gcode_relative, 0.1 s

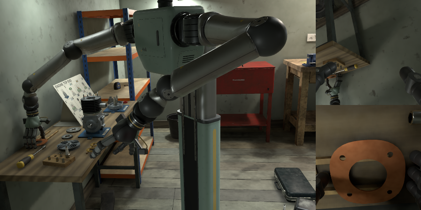R 559 -537 17, 1 1 -100, 65 76 1, 105, tips 0 -62 145, 23 61 147, 0 61 147, -23 61 147. L 472 233 203, 46 -54 -71, 88 38 28, 85, tips 0 52 145, 23 -103 129, 0 -51 147, -23 -102 129. Base. Camera 792 1063 596, -52 -81 -27, -84 55 -5

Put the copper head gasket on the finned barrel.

T1 G91 G1 X0.3 Y0.0 Z0.7 A0.0 B0.0 C0.0 S103.6
T1 M100 (thumb) 0.0 1.7 0.1
T1 M100 (middle) 0.0 -1.3 0.0
T1 M100 (ring) 0.0 -0.9 0.2
T2 G91 G1 X0.0 Y0.0 Z0.0 A0.0 B0.0 C0.0 S85.6
